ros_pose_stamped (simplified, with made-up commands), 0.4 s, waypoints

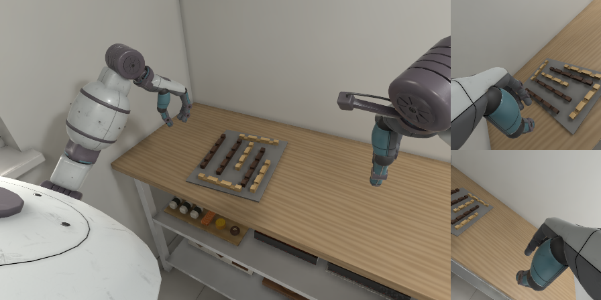R 630 -252 335, 0 0 -100, 100 0 0, 23, tips 21 28 153, 22 88 155, 9 54 92. L 803 345 226, -1 2 -100, -93 36 1, 28, tips 21 -34 153, 34 -82 154, 9 -82 154. Base. Camera 129 -189 710, 71 37 -60, 43 -90 -6
right_pose: {position: {x: 0.6301, y: -0.2518, z: 0.3353}, orientation: {x: 0.707, y: 0.707, z: 0.000, w: 0.001}}
right_gripper: {position: 0.0229}
right_thumb: {thumb_x: 0.0215, thumb_y: 0.0281, thumb_z: 0.1531}
right_index: {index_x: 0.0221, index_y: 0.0884, index_z: 0.1549}
right_middle: {middle_x: 0.0087, middle_y: 0.0543, middle_z: 0.0924}
left_pose: {position: {x: 0.8032, y: 0.3448, z: 0.2260}, orientation: {x: -0.566, y: 0.824, z: 0.010, w: 0.001}}
left_gripper: {position: 0.0283}
left_thumb: {thumb_x: 0.0214, thumb_y: -0.0336, thumb_z: 0.1531}
left_index: {index_x: 0.0337, index_y: -0.0822, index_z: 0.1545}
left_middle: {middle_x: 0.0087, middle_y: -0.0825, middle_z: 0.1544}
base: {forward: 0.0000, left: 0.0000, turn_left: 0.000}

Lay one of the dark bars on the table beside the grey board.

right_pose: {position: {x: 0.6304, y: -0.2528, z: 0.3345}, orientation: {x: 0.707, y: 0.707, z: 0.000, w: 0.000}}
right_thumb: {thumb_x: 0.0216, thumb_y: 0.0278, thumb_z: 0.1531}
right_index: {index_x: 0.0224, index_y: 0.0880, index_z: 0.1541}
right_middle: {middle_x: 0.0086, middle_y: 0.0551, middle_z: 0.0932}
left_pose: {position: {x: 0.8557, y: 0.3206, z: 0.1670}, orientation: {x: -0.350, y: 0.937, z: 0.004, w: 0.001}}
left_gripper: {position: 0.0281}
left_thumb: {thumb_x: 0.0212, thumb_y: -0.0340, thumb_z: 0.1532}
left_middle: {middle_x: 0.0087, middle_y: -0.0825, middle_z: 0.1543}
base: {forward: 0.0000, left: -0.0001, turn_left: 0.000}
